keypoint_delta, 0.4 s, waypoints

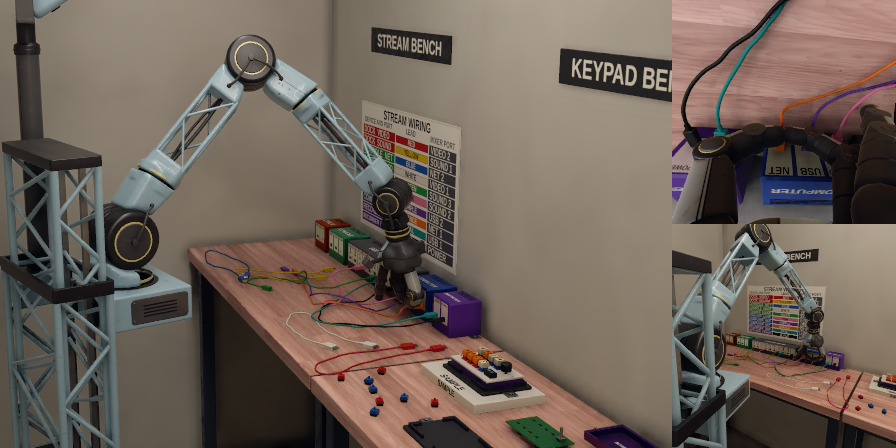R 183 775 2467, 16 98 9, -38 -2 92, 0, tips 0 -10 156, 30 106 171, 0 8 159, -30 107 171. Base. Camera 818, 0 23 97, 100 -1 0

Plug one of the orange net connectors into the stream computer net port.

R500500501504501491496501510t500490502i500514490m500510501r500509494 B500500500
